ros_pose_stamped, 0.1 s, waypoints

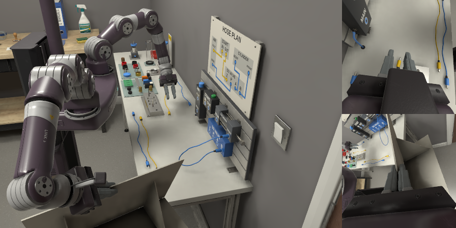R 224 -588 309, 49 61 -62, 36 -79 -49, 7. L 400 303 114, 17 -72 -68, -98 -22 -1, 27. Base. Camera 367 -1121 847, 2 86 -51, 100 -2 0
right_pose: {position: {x: 0.2237, y: -0.5879, z: 0.3094}, orientation: {x: -0.895, y: -0.098, z: -0.306, w: 0.308}}
right_gripper: {position: 0.0070}
left_pose: {position: {x: 0.4000, y: 0.3033, z: 0.1135}, orientation: {x: 0.713, y: -0.574, z: 0.317, w: 0.247}}
left_gripper: {position: 0.0267}
base: {forward: 0.0000, left: 0.0000, turn_left: 0.000}

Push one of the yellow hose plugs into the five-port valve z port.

right_pose: {position: {x: 0.2237, y: -0.5863, z: 0.3092}, orientation: {x: -0.894, y: -0.102, z: -0.306, w: 0.310}}
right_gripper: {position: 0.0004}
left_pose: {position: {x: 0.3858, y: 0.3486, z: 0.0821}, orientation: {x: 0.673, y: -0.623, z: 0.295, w: 0.267}}
base: {forward: 0.0005, left: -0.0007, turn_left: 0.000}
